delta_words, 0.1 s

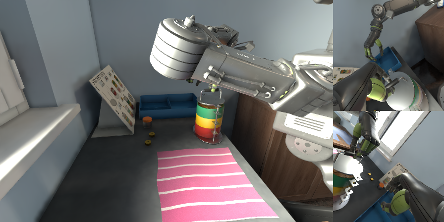R 146 217 852, -34 91 -24, -74 -42 -52, 34, tips 15 22 125, 21 72 125, 4 72 125, -12 72 122, -28 74 109. L 189 201 673, 0 100 -1, 11 -1 -99, 3, tips 16 -33 124, 17 -58 126, 6 -45 62, -10 -43 56, -22 -42 51. Base. Camera 420, 0 41 91, 100 1 0

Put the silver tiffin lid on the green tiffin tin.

R right 0t500500500i500499500m500499500r500500500l500500500 L down 5 tipaway 0 close 3t501488497i501511496m500500500r500500500l500500500 B500500500
